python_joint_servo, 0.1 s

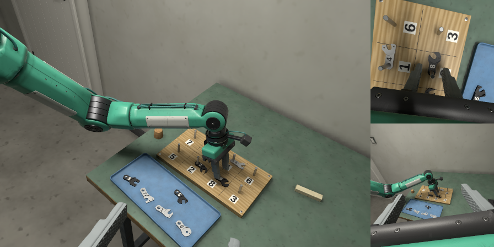R joints 44 27 -11 116 -87 78 -21, 553 -109 1341, 21 94 -26, 98 -21 3, 110. L joints 26 24 -10 81 34 -89 153, 661 351 881, 22 -16 -96, -55 -83 1, 39. Torso joints 777. Camera 565 -244 1617, -4 73 -68, 99 11 6
right.servo_j([0.769, 0.478, -0.193, 2.030, -1.524, 1.366, -0.374])
right.gripper.move(0.110)
left.servo_j([0.448, 0.419, -0.173, 1.417, 0.602, -1.560, 2.670])
left.gripper.move(0.039)
torso.move(0.777)

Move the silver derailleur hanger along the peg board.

right.servo_j([0.770, 0.477, -0.194, 2.029, -1.525, 1.366, -0.374])
left.servo_j([0.499, 0.448, -0.172, 1.406, 0.635, -1.602, 2.665])
